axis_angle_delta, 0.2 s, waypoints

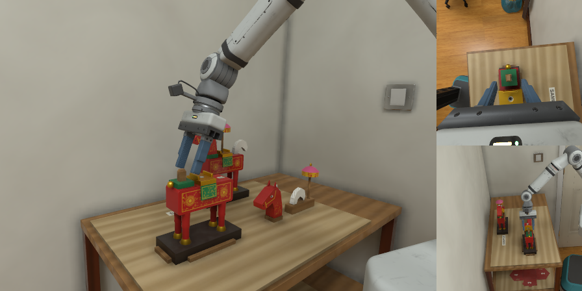R 498 345 1026, -10 35 -93, 96 28 0, 52. Camera -80 515 1177, 91 -38 -17, -38 -92 2

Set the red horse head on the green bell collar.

position: 0.9 -3.6 1.5; rotation: 0.36 0.63 -0.69 0.2; gripper: 4.9
